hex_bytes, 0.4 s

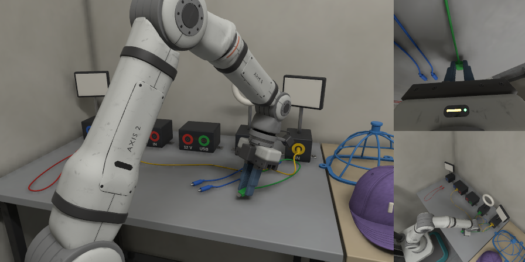R 118 390 682, -29 94 -17, 52 0 -86, 17. Base. Camera 417, -1 32 95, 100 2 0

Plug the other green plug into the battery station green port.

74B6595DB961802BB2EB0800800800
